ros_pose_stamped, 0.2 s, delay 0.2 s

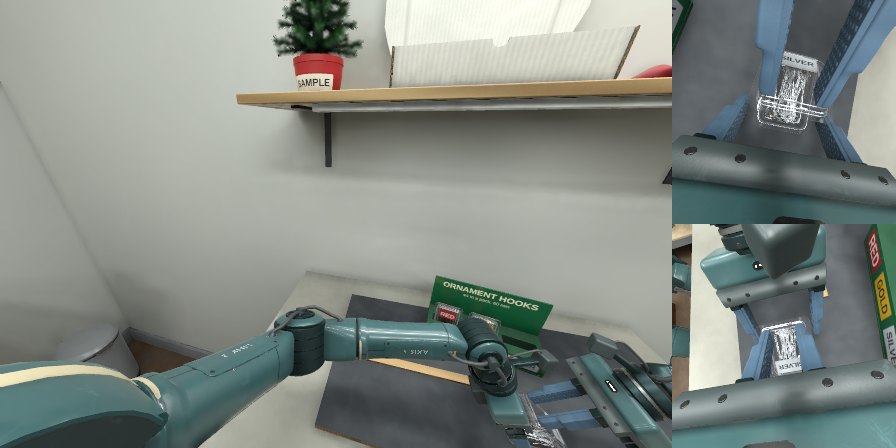R 475 -189 89, -12 69 -72, 99 17 0, 28. L 469 -163 32, 9 -49 -87, -99 -17 0, 82. Base. Camera 112 40 548, 82 40 -41, 44 -90 0
right_pose: {position: {x: 0.4748, y: -0.1893, z: 0.0894}, orientation: {x: -0.596, y: -0.709, z: -0.243, w: 0.288}}
right_gripper: {position: 0.0283}
left_pose: {position: {x: 0.4694, y: -0.1632, z: 0.0325}, orientation: {x: 0.739, y: -0.623, z: 0.197, w: 0.164}}
left_gripper: {position: 0.0823}
base: {forward: 0.0000, left: 0.0000, turn_left: 0.000}

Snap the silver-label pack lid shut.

right_pose: {position: {x: 0.4717, y: -0.1746, z: 0.0660}, orientation: {x: -0.596, y: -0.709, z: -0.244, w: 0.289}}
left_pose: {position: {x: 0.4663, y: -0.1392, z: 0.0742}, orientation: {x: 0.739, y: -0.623, z: 0.197, w: 0.164}}
